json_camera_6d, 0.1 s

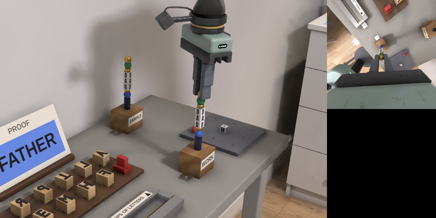R 74 -36 1056, -5 91 40, -45 -38 81, 14. Camera 572, 5 -91 -41
{"arm": {"position": [0.074, -0.036, 1.056], "rotation": [-0.891, 0.143, -0.432, -0.452, -0.379, 0.807], "gripper": 0.014}}

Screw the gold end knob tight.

{"arm": {"position": [0.074, -0.036, 1.056], "rotation": [-0.923, 0.112, -0.367, -0.381, -0.390, 0.839], "gripper": 0.009}}
